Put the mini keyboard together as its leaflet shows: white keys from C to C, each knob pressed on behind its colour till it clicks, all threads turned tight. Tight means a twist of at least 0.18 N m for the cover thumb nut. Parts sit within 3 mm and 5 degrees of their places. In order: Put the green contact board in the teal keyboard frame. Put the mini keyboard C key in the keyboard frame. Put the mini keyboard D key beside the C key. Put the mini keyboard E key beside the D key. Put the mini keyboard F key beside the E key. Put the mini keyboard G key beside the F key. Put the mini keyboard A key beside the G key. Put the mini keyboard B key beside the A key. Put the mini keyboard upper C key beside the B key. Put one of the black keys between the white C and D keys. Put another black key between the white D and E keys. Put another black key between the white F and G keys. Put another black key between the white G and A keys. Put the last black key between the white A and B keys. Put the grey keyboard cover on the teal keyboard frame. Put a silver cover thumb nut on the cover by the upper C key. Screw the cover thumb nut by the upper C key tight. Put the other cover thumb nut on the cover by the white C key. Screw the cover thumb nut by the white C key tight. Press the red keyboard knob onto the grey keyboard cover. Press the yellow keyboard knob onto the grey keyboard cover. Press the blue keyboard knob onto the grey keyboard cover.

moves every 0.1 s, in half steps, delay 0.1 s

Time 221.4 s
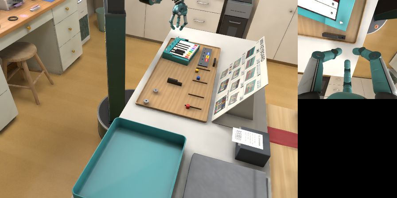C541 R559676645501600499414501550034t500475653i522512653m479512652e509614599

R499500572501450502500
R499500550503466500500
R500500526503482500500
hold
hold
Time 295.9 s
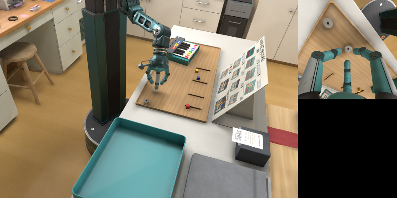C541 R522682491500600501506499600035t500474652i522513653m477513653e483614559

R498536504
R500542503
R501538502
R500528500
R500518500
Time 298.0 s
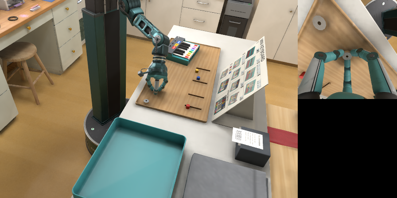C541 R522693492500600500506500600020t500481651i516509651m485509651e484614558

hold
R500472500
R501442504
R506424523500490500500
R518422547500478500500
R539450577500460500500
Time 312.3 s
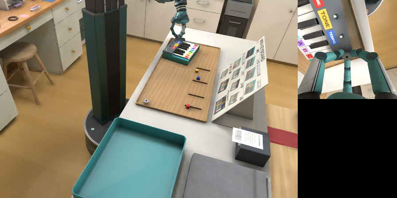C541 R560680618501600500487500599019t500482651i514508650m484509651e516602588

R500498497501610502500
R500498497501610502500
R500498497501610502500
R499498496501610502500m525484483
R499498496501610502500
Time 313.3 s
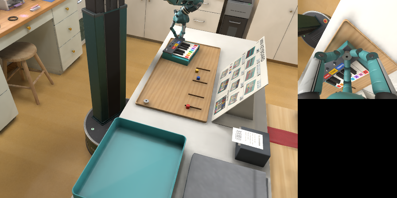C541 R560680618500600499593499463019t500481651i514508650m485509651e523602578

R500498497503612500500i477485483m524484483
R499498498503612497500i477485483m524484483
R499498498503610497500i477485483m524484483
R499498498503610497500i477485483m524484483
R499496498503606497500i477485483m524484483
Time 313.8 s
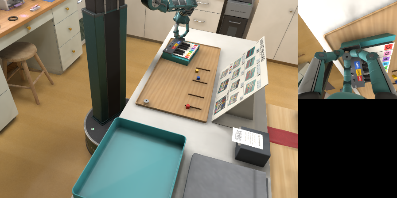C541 R560680618499600499515499401019t500481651i514508650m484509651e508610567

R498496501503570497500i477485483m524484483
Ri477485483m524484483
Ri477485483m524484483
Ri477485483m524484483
Rt500514493i483489489m517488489
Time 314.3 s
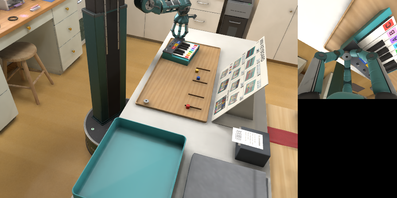C541 R560680618500600500485500401019t500481651i514508650m484509651e503612565

Rt500505498i493496497m507495497
Rt500499500i500500501m499500500
Rt500499500i501500500
Rt500499499i501501499m499501499
Rt500498500i501501499
Rt500495500i504502500m496503500
Rt500495501i506504501m494503501
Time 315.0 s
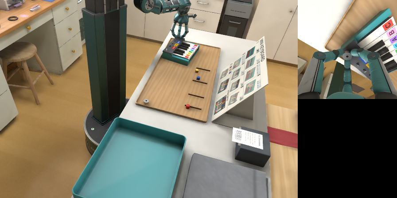C541 R560680618500600500485500401026t500478651i517510651m482511651e503612565

Rt500496501
Rt500497501
R502500499500496500500
R500500497497460500500i501501501
R499500498497416500500
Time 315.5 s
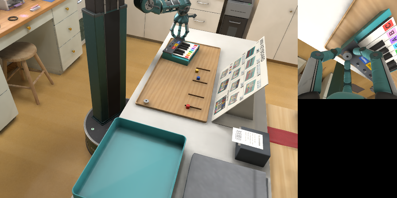C541 R560680618500600501486501401038t500473653i523513652m476514652e503612565

R501500502500396500500
R503500500501390502500
R501500502498390501500
R500500500498390501500
R500498500498390501500
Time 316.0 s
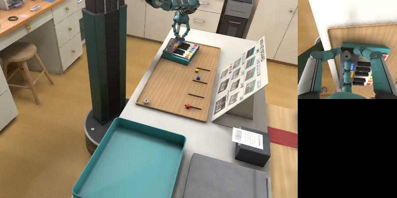C541 R560680618501600500571499429039t500472653i524514653m476514652e517607573

R498498501498392501500
R498500501498392501500
R500500500498392501500
R500498500497390500500
R498498501499390498500
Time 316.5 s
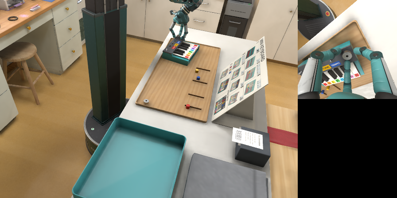C541 R560680618500600500594500535039t500472653i524514653m476514652e529595588

R498498501500392500500
R498500501497392500500
R498500501499390498500
R500500500499390498500
R499500498499392498500
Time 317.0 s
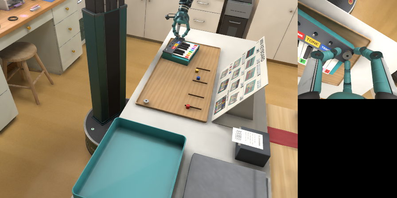C541 R560680618500600500517500599039t500472653i524514653m476514652e519599590

R497500500500392500500
R498500501500390500500
R500500500500390497500
R499502498500392497500
R499502498502392499500
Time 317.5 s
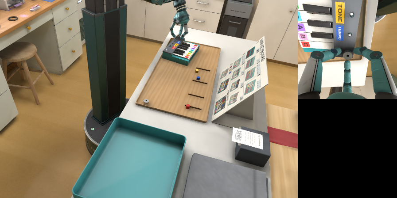C541 R560680618500600500423500564039t500472653i524514653m476514652e505609578

R500500500502390499500
R500500500502392499500
R498500501502400499500
R499500498501408502500
R500500500503430500500
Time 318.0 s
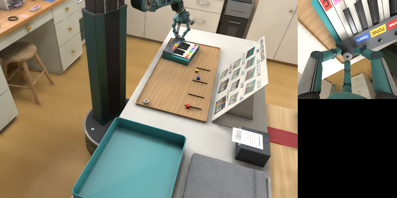C541 R560680618500600499404500471039t500472653i524514653m476514652e498613566

R501500502503464497500
hold
hold
Rt500503500i497499500m502499500
Rt500508500i493496500m507496500
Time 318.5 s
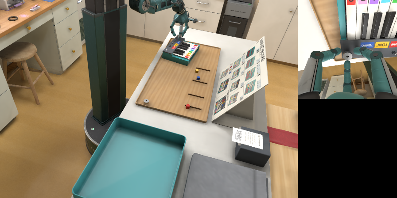C541 R560680618501600500414501448039t500472653i524514653m476514652e497613564

Rt500512500i490494500m510494500
Rt500506498i492495497m507496497
Rt500502500i498499500m501500500
Rt500508497i491495496m509495496
Rt500516493i481489490m519489490
Rt500519491i477487486m523487487
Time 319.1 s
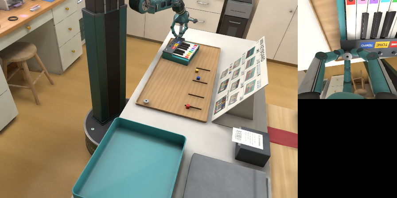C541 R560680618501600500414501449022t500481653i517510653m482510652e497613564

R500498500498504501500t500516492i480488488m520488489
R499500498498534501500m519489489
R499500498500568500500
R500498500500588500500i481489489
R500500500500600500500t500517491i479488487m521488487
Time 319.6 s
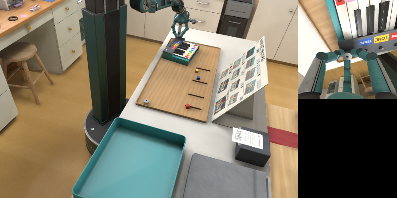C541 R560680618500600500402500481020t500482652i516509652m484509652e499612568

R500500500500606500500t500519490i477487485m523487486
R500498500500608500500t500520489i476486484m524486484
R500498500500610500500
R501498502500610500500
R501498502500610500500
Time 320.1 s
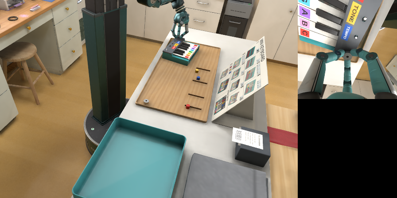C541 R560680618500600500432500573019t500483652i516509652m484509652e509607582

R501498502501610502500i475485483m525485484
R501498502501610502500t500520489
R501498502501608502500
R503498500501608502500
R503498500501610502500
